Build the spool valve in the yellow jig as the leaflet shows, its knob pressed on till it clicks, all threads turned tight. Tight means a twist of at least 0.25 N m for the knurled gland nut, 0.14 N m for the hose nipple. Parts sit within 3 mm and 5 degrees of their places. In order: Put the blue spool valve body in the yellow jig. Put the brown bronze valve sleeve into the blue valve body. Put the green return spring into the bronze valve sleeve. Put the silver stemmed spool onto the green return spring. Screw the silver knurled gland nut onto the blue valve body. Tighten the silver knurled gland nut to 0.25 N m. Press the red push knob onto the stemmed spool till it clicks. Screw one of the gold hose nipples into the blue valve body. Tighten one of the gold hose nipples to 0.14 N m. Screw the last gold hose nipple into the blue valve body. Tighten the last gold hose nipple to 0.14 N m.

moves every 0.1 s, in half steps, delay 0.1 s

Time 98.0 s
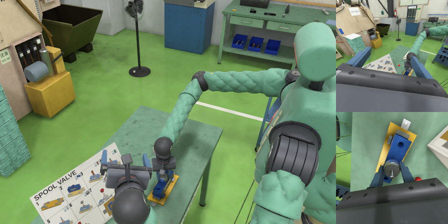C537 R495776475500600501400500493042e550701586 L467654397480519596595527515110e542745307

R503498501500608500500
R503498501500612500500
R503498501500610500500
R504498500500608500500
R504498500500612500500
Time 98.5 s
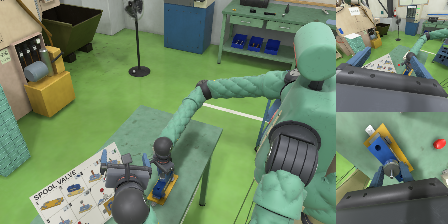C537 R495776475500600501451500587042e557717584 L467654397480519596595527515110e542745307

R503498501500610500500
R503498501500608500500
R504498500500610500500
R504498500500610500500
R502498499500612500500
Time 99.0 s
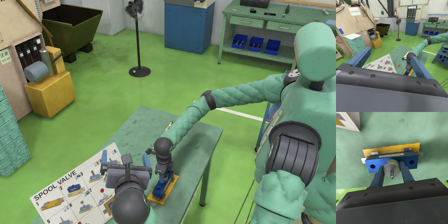C537 R495776475500600501551499586042e565732579 L467654397480519596595527515110e542745307

R502498499498608501500
R504498498498608501500
R502498499498610501500
R502498499500610500500
R502498499500586500500
